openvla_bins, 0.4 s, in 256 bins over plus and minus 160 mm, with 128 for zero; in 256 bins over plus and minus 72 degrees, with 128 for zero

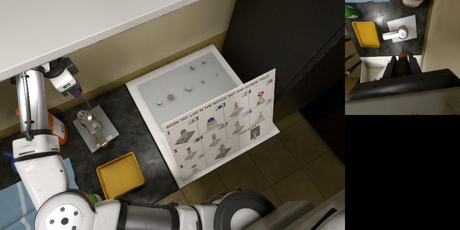R -291 -71 654, 5 38 92, -62 -71 32, 31. Base. Camera 871, -1 -38 -92

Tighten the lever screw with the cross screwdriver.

103 141 123 128 128 127 51 128 128 128
